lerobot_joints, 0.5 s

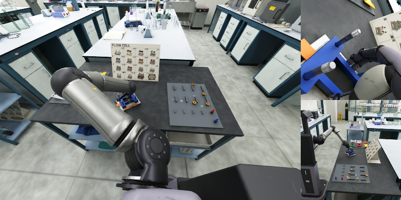R joints 118 23 -65 112 126 -45 -106, 259 -570 47, -3 -2 -100, 59 -81 0, 55, tips 12 4 105, 20 71 105, 5 71 105, -8 37 47. Torso joints 715. Base. Head -86 49. Camera 56 -80 605, 5 -66 -75, -100 -7 0
{"j1.pos": 117.8, "j2.pos": 22.8, "j3.pos": -64.8, "j4.pos": 111.9, "j5.pos": 126.2, "j6.pos": -45.0, "j7.pos": -106.2, "grip.pos": 68, "thumb_x.pos": 12.4, "thumb_y.pos": 3.8, "thumb_z.pos": 104.6, "index_x.pos": 20.2, "index_y.pos": 71.4, "index_z.pos": 105.2, "middle_x.pos": 5.5, "middle_y.pos": 71.4, "middle_z.pos": 105.4, "ring_x.pos": -8.3, "ring_y.pos": 36.6, "ring_z.pos": 46.7, "t1.pos": 714.8, "forward.pos": 0.0, "left.pos": 0.0, "turn_left.pos": 0.0, "pan.pos": -85.9, "tilt.pos": 48.8}

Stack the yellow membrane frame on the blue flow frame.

{"j1.pos": 117.9, "j2.pos": 22.8, "j3.pos": -64.9, "j4.pos": 112.0, "j5.pos": 126.0, "j6.pos": -44.9, "j7.pos": -106.1, "grip.pos": 81, "thumb_x.pos": 12.4, "thumb_y.pos": 0.4, "thumb_z.pos": 104.6, "index_x.pos": 20.2, "index_y.pos": 77.8, "index_z.pos": 105.3, "middle_x.pos": 5.4, "middle_y.pos": 77.7, "middle_z.pos": 105.4, "ring_x.pos": -8.3, "ring_y.pos": 34.3, "ring_z.pos": 53.9, "t1.pos": 714.8, "forward.pos": -0.1, "left.pos": -0.1, "turn_left.pos": 0.0, "pan.pos": -85.8, "tilt.pos": 48.8}
